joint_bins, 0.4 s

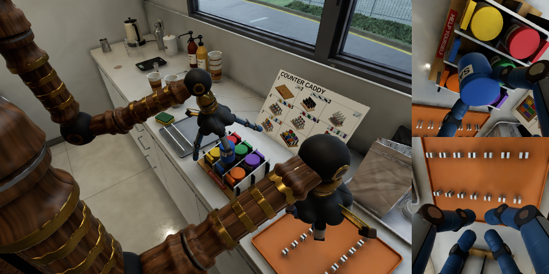R joints -27 -5 38 118 7 -100 -144, 549 -331 1056, 25 2 -97, -68 71 -16, 25, tips 0 -23 179, 22 0 178, 0 22 178, -23 0 178. L joints -88 -5 61 114 3 -96 -82, 543 49 1039, 25 -9 -96, 35 94 0, 53, tips 0 36 179, 125 0 173, 0 -37 179, -134 0 168. Torso joints 668. Base. Camera 174 -486 1641, 36 67 -65, 84 -54 -9

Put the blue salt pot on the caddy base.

128 128 128 128 128 128 128 32 128 128 128 128 128 128 128 128 128 128 128 128 129 123 123 120 131 139 131 50 128 128 128 128 128 128 128 128 128 128 128 128 128 128 128 128
